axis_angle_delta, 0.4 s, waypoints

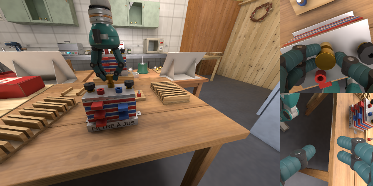R 297 -224 280, -10 73 -68, 55 61 57, 30, tips 0 -24 145, 12 23 147, -12 23 146. L 424 283 164, 1 0 -100, 29 -96 0, 18, tips 0 19 145, 12 -16 146, -12 -18 146. Base. Head 28 27. Camera 190 43 257, 79 42 -45, 47 -88 0

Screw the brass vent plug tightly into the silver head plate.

right position: -0.1 0.0 0.0; gripper: 3.0; thumb: 0.0 0.0 0.0; index: 0.0 0.0 0.0; middle: 0.0 0.0 0.0
left position: -0.5 0.2 0.0; rotation: 0.01 0.01 -1.00 49.4; gripper: 0.3; thumb: 0.0 -1.8 -0.8; index: 0.0 1.1 -0.4; middle: 0.0 1.4 -0.5
base: 0.0 0.0 0.0
head: -0.1 -0.2
